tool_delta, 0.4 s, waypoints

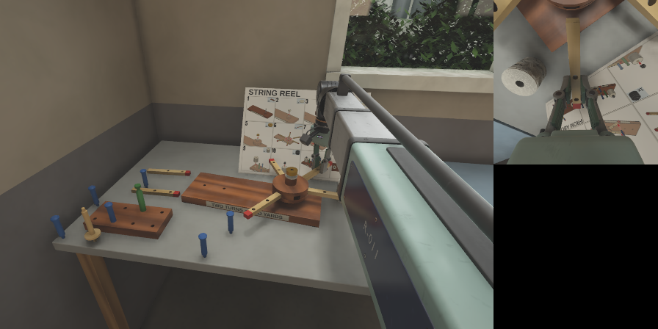R 229 419 732, 0 100 0, -70 0 72, 15. Base. Camera 494, 0 49 87, 100 0 0

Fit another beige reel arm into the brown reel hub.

R510499500500500501493 B500500500
